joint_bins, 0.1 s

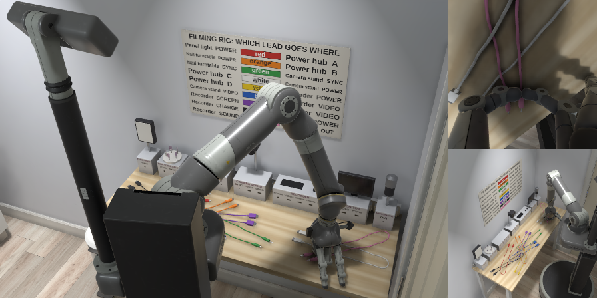R joints 41 61 -16 104 -138 -29 -96, 329 -394 6, -6 7 -100, -93 -36 3, 0, tips 0 -14 157, 30 120 161, 0 8 160, -30 120 161. Torso joints 856. Base. Camera -809 -318 1312, 79 17 -59, 16 -99 -6

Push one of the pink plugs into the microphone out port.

127 125 127 130 128 126 129 0 128 128 128 128 127 129 128 128 128 128 127 129 128 128 128 128
